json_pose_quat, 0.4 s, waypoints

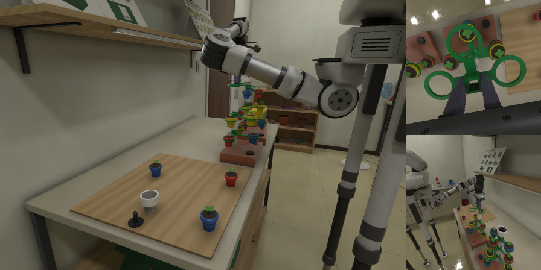R 594 -277 363, 0 0 -100, 0 100 0, 25. Base. Camera 329 758 434, 37 -88 -30, -92 -39 1
{"arm": {"position": [0.594, -0.277, 0.363], "rotation": [0.001, 0.000, -1.000, 0.002], "gripper": 0.025}, "base": [0.000, 0.000, 0.000]}

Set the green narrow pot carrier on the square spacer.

{"arm": {"position": [0.595, -0.277, 0.358], "rotation": [0.025, 0.001, -1.000, 0.001], "gripper": 0.020}}
